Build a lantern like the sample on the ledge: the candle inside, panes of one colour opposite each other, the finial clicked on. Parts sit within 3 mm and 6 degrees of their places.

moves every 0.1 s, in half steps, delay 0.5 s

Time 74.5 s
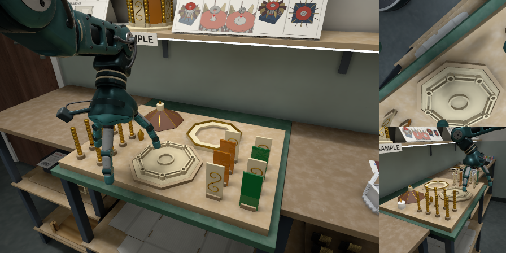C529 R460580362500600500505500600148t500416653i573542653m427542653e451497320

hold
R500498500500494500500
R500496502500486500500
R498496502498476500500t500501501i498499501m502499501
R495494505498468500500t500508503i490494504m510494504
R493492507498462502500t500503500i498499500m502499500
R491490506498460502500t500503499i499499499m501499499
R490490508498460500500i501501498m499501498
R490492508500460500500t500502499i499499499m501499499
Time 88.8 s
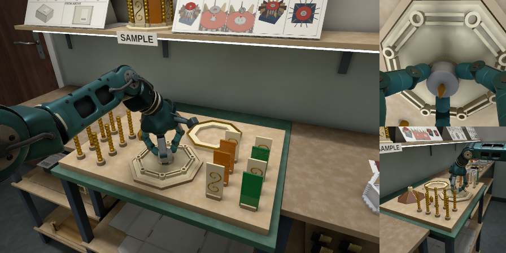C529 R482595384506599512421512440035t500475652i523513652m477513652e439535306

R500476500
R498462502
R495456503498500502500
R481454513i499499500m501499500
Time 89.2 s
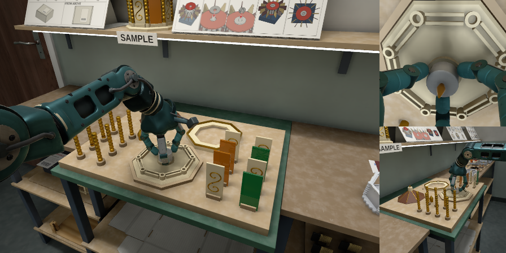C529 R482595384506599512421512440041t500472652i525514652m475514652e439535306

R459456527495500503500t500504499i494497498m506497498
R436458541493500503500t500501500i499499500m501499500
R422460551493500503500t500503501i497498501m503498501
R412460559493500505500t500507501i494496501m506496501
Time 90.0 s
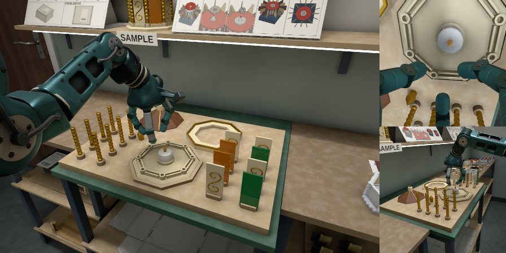C529 R472580390505600509420509440043t500469652i525515652m475515652e441535310

R456512529495500503500t500506498i494497498m505497498
R479528515t500501500i499499500m501500500
R493536505t500501500i499499500m501499500
R500530500t500503499i496498498m505497498
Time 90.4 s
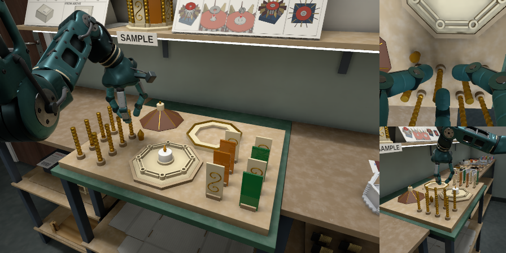C529 R454574402502600503420503440027t500477652i518511652m482511651e441533324

R500516498t500499500i500500501m499500500
Rt500503499i496498498m504498498
Rt500499502i503502502m497502502
Rt500501500i498499499m501499500
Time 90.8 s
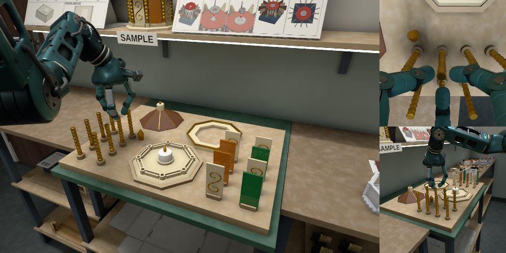C529 R446577408501600500420500440022t500480651i516509651m484510651e438531332

Rt500504498i494496497m506496497
R502500502t500499500i502501501m498501501
Rt500502501i500500502m500500502
hold
Rt500503501i498499501m502499501
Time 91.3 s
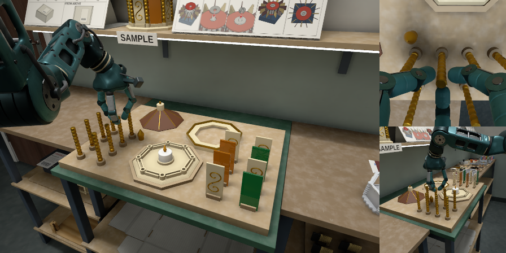C529 R446580407500600500420500440018t500481651i514508651m486508650e438532332

Rt500504500i496498500m504498500
Rt500504500i496498500m504498500
Rt500504500i496498500m504498500
Rt500502499i496498498m504498498
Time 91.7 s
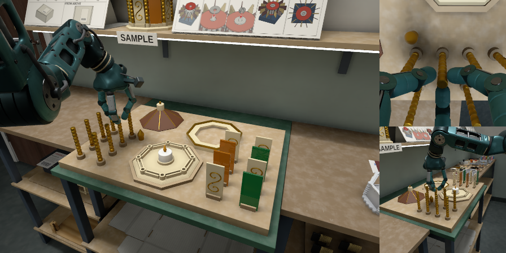C529 R446580408500600500420500440017t500482651i514508651m486508651e438532332

Rt500508496i489493493m511493493
Rt500514492i482490487m518490487
Rt500515492i481489487m519489487
R500492500t500515492
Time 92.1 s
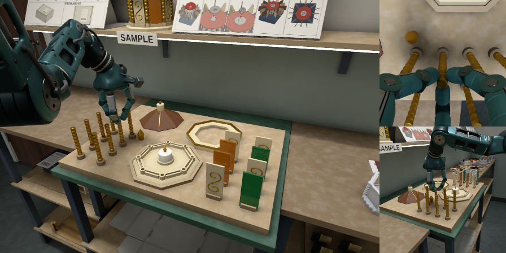C529 R446580408500600500420500440011t500486652i511507653m488507653e438532332

R500480500
R502470498
R505466497
R518468493500502500500
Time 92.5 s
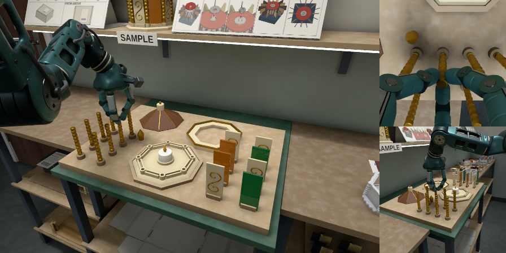C529 R446580408500600500420500440007t500487652i510506652m490506652e438532332

R539474487500504500500
R563482475500506500500
R583486466500506500500
R595490460500506500500
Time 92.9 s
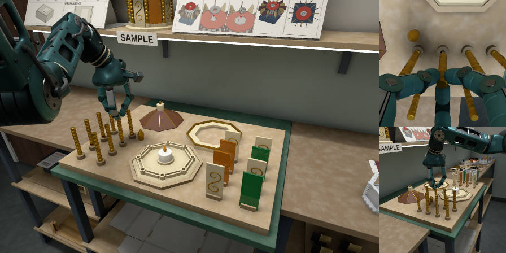C529 R446576407500600500420500440007t500487652i510506652m490506652e438531332

R598492461500506498500
R596494460500506498500
R596494460500506498500
R597498458498506500500
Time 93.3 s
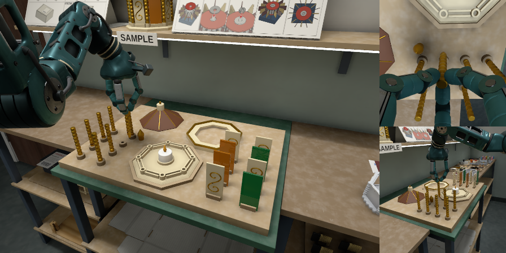C529 R455571404500600501418500442007t500487652i510506652m490506652e440532331

R597500456498506500500
R589504459500506500500
R575508465500504498500
R553516475498504498500
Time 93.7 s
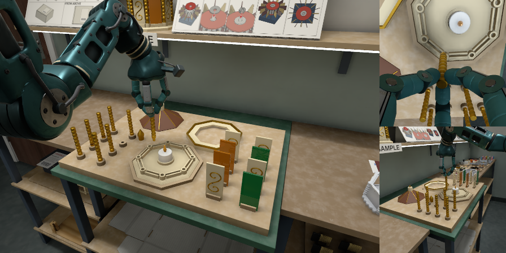C529 R476569395500600501416501446007t500487652i510506652m490506652e444533326

R529524487
R511522494500502500500
hold
R500502500
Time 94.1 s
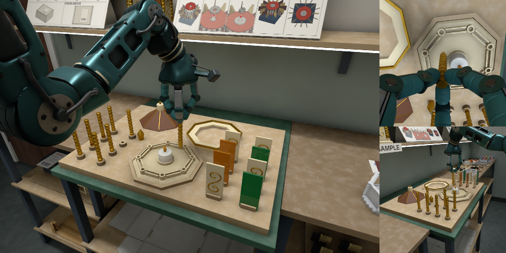C529 R495569387499600501414500449007t500487652i510506652m490506652e448533323

hold
Rt500515491i483489488m517489488
R502500500
hold
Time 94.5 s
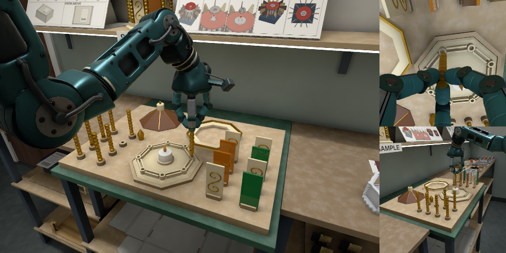C529 R501573384500600500413500451007t500487652i510506652m490506652e450533323

R504500501
R502500500
R500504500
R500510500
R500516500
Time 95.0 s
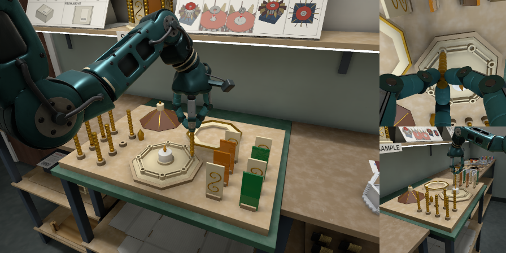C529 R501574384500600500413500451007t500488651i510506652m490506652e450533322

R500518500
R498522498
Rt500514492i484489489m517489489
hold
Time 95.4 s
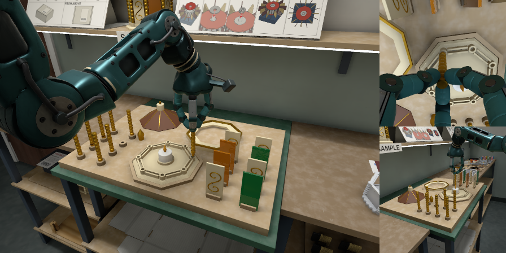C529 R501574384500600500413500451007t500488651i510506652m490506652e450533323

hold
R498510498
R496502497
R498494498
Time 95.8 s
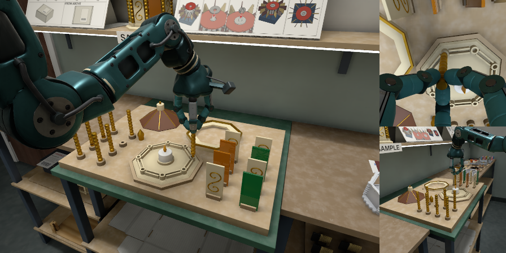C529 R501575384501600501413501451007t500488651i509505651m490506651e450533322

R500488498t500514493i482490488m518489488
R500488500
hold
hold
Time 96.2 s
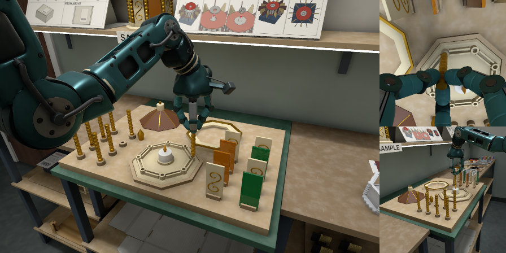C529 R501575384500600501413501451007t500488651i509505651m490506651e450533322

hold
R500500500502500498500
R498500500
R496502499502500498500
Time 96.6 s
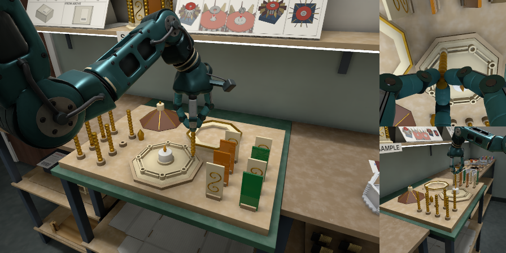C529 R501573384500600500413500451007t500487651i509505651m490506651e450533323

R498506500
R500510500
R500514500
R500518500
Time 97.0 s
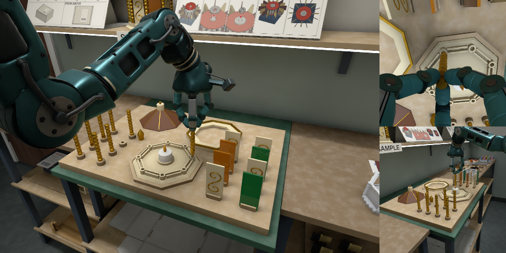C529 R501573384500600501413501451007t500487651i509505651m490506651e450533322

R500520500
R500512500
hold
hold
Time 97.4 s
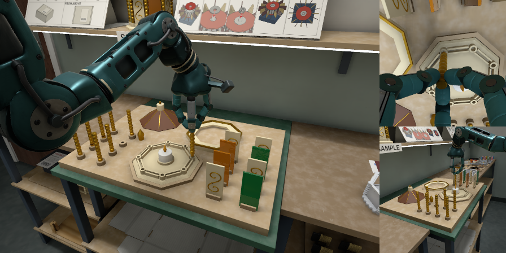C529 R501574384501600502413502451007t500487651i509505651m490506651e449533321

Rt500507497i491495495m510494495
R500500500t500501500i499500500m501500500
Rt500499500i501500500m499500500
R500500500t500499500i501501500m499501500
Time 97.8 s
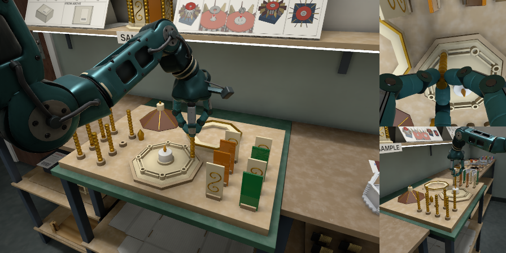C529 R501577384501600502413502451007t500487651i509505651m490506651e449533321

Rt500498499m499501499
hold
R500498500i501501499
R500484500t500498500i502501499m498501500
R498470500i503502500m497501500
R487464504t500498501i504502501m497502501
R472470507t500498501
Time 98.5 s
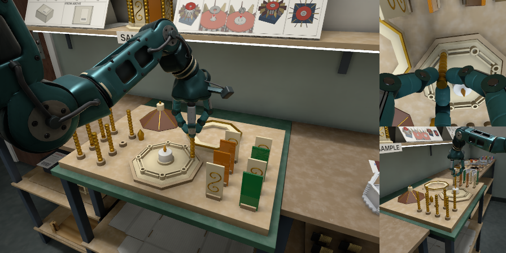C529 R501577384501600502413502451012t500485652i512507652m488507652e449534321

R445482513i503502501m498501501
R418492516i502501501
R399496519
R393500519498500502500t500499500
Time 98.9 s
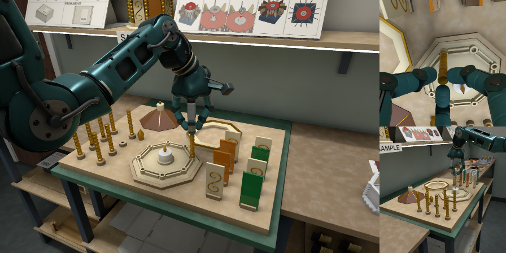C529 R501574384501600502413502451016t500483651i513508651m486508651e449533321

R391502521
R393504521
R393506521
R391508521
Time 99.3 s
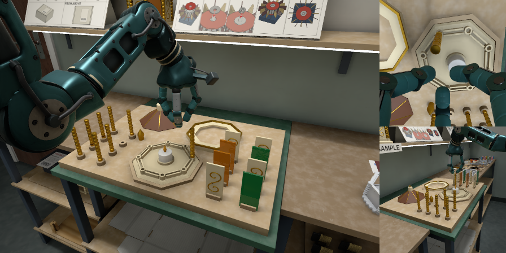C529 R490570386501600502413502451021t500481652i516510652m484509652e446534320

R395510522
R407512520498500502500
R432520514
R460528507
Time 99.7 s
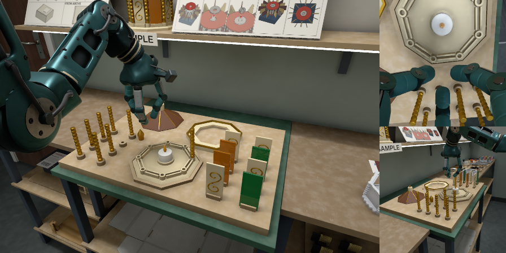C529 R468570391501600501413502451022t500480652i517510652m484509652e442534320

R483536503
R496536501
R500524500
R500508500
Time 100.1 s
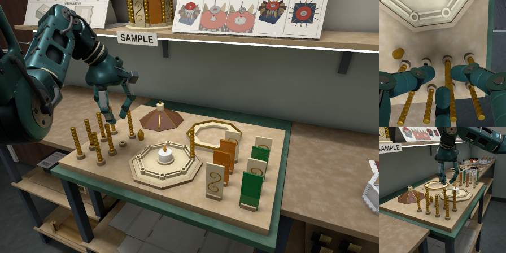C529 R446572395501600500413502451022t500480652i517510652m484509652e439533323

hold
hold
hold
R502500500t500502500i498499500m502499500
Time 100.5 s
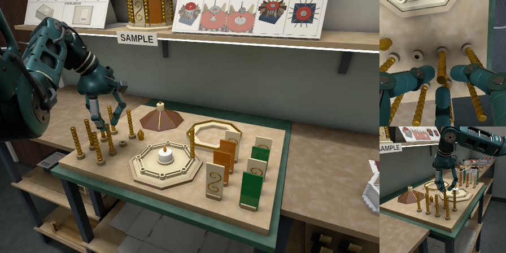C529 R441579396501600500413501451022t500480652i517510652m484509652e438533324

Rt500504500i496498500m503498500
Rt500504500m504498500
Rt500504500i496498500m504498500
Rt500504500i496498500m504498500
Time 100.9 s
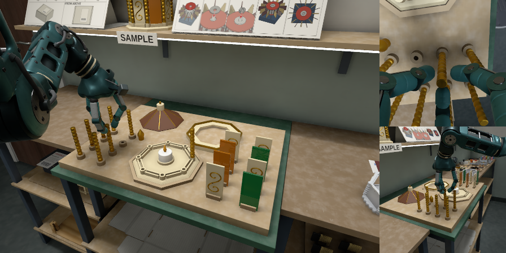C529 R441580396501600500413501451022t500480652i517510652m484509652e438533324

Rt500504500i496498500m504498500
Rt500504500i496497500m504498500
Rt500503498i495497497m505497497
Rt500509495i488493492m512493492
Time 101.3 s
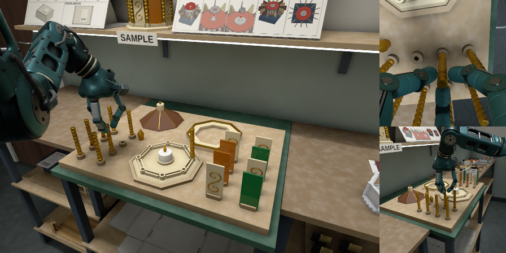C529 R441580396501600500413500451015t500484652i514508652m487508652e438533324

Rt500514492i481489487m519489487
R500498500t500515492i481489487m519489487
R500486500
R500474500t500514492
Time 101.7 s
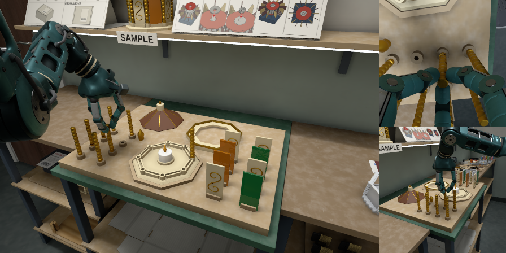C529 R441580396501600500413501451010t500487653i511507653m489506653e438533324

R502466498
R509464496
R529468487500502502500
R549474478500504502500
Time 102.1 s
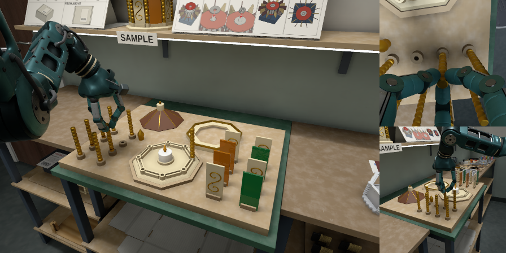C529 R441580396501600500413500451007t500488652i510506652m490506652e438533324

R571480466500506500500
R587484457498506500500
R596488454498506500500
R596490454498506500500
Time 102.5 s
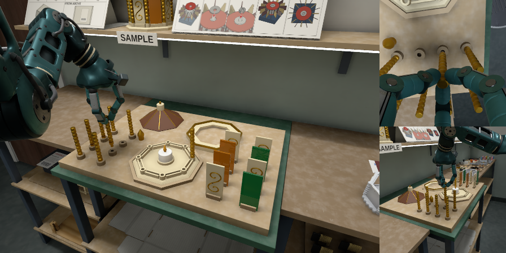C529 R442573396501600500413501451007t500488651i510506652m490506652e438533324

R595494456500506498500
R595496456500506498500
R595500456500506498500
R595504456500506498500
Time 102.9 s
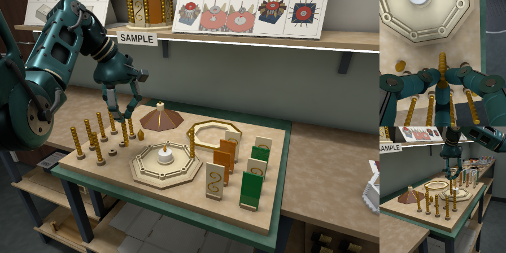C529 R457569388499600499411499455007t500488651i510506652m490506652e440534319

R584512462500506498500
R568518472500506498500
R542524483
R519526493
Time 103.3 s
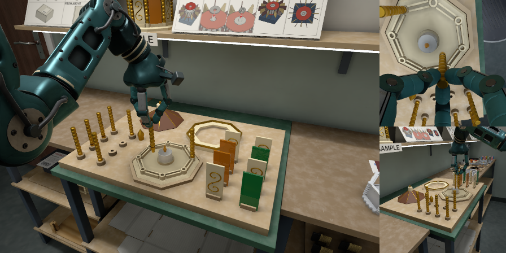C529 R477567379499600500409499458007t500488651i510506652m490506652e442535314

R505520497
hold
hold
hold
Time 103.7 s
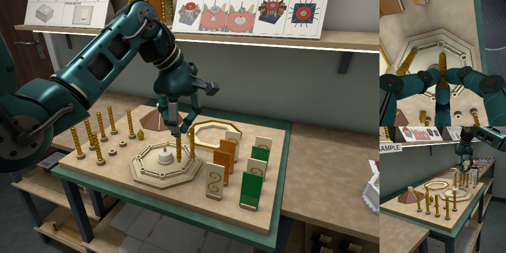C529 R494570371499600500407499462007t500488651i510506652m490506652e443535313

R502500500
R502502500
R500508500
R498514500
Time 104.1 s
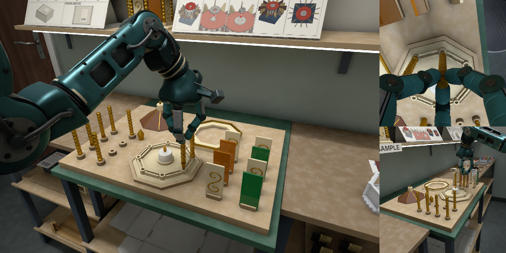C529 R495573371500600500407500462007t500488651i510506652m490506652e443535312

R500518498
R500518498
R500512500
hold
hold
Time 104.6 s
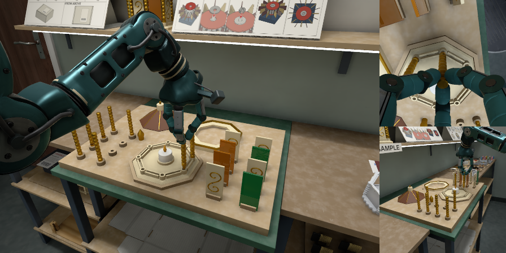C529 R495574371500600500407500462007t500488651i510506652m490506652e443535312

R500500500t500510494i486492491m514492491
Rt500504498i495497497m505497497
Rt500499500i501500500m499500500
Rt500499500
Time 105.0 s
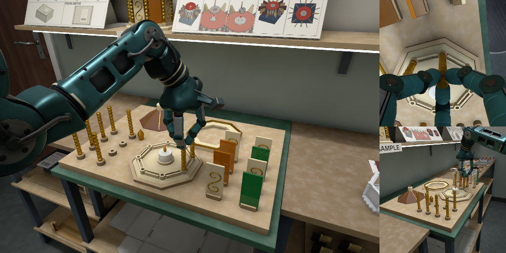C529 R495577371500600500407500462007t500488651i510506652m490506652e442535311

R500500500t500498500i501501500m499501500
Rt500498500i502501500m498501500
Rt500500499i501500500m499500500
R500488500t500497500i504502500m496502500
R500474500t500496500i504502500m496502500
R495466505t500496501
R488470512
R472478530
R457486549m499501500
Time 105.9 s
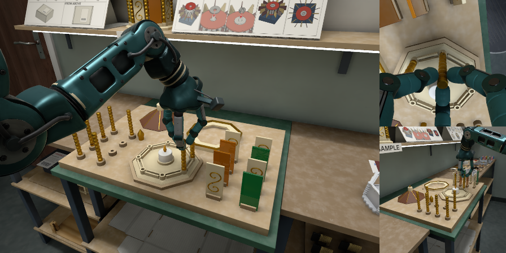C529 R495577371500600500407500462013t500485651i513507652m487507652e442535311

R442494565
R432498573
R427500576
R429502579
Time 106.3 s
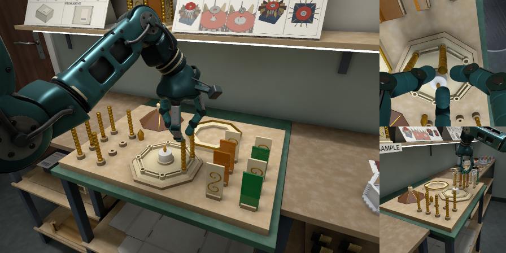C529 R493571372500600500407500462021t500481652i516509652m484509652e443535313

R429504577
R429504577
R427504576
R429506577
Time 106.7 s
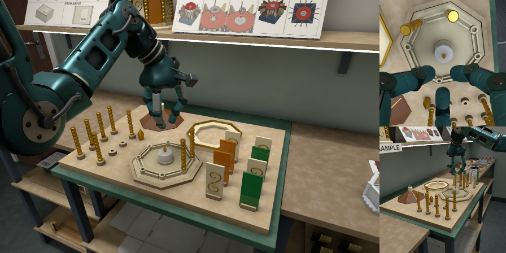C529 R481570386501600500407500462022t500481652i517510652m483510652e444534319

R434508572
R439512566
R455518549
R472526530
